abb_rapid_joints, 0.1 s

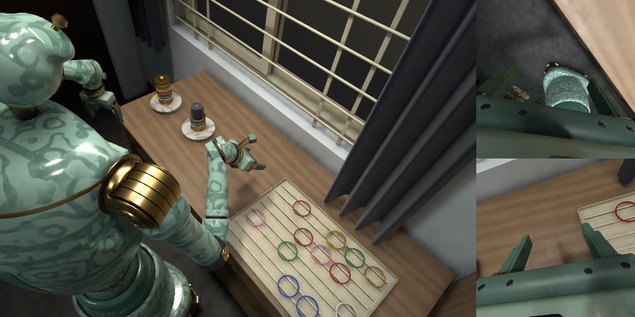R joints 12 20 -15 119 18 -102 -101, 503 -312 162, 64 -35 -68, -48 -88 0, 81. L joints 80 60 -91 115 103 -94 95, 423 279 166, 1 0 -100, 17 -98 0, 110. Torso joints 318. Base. Camera -132 -501 980, 58 23 -78, 42 -90 5
T_ROB_R: MoveAbsJ [12.1,20.3,-15.0,119.2,18.4,-102.4,-101.2], vmax, fine, tool0;
T_ROB_R: g_MoveTo 81.1;
T_ROB_L: MoveAbsJ [80.1,60.0,-91.1,114.7,102.6,-94.1,94.6], vmax, fine, tool0;
T_ROB_L: g_MoveTo 110.0;
Set_torso [318.4];
Set_base [0.0,0.0,0.0];

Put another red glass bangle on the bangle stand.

T_ROB_R: MoveAbsJ [10.9,20.6,-11.5,114.7,14.8,-101.1,-96.1], vmax, fine, tool0;
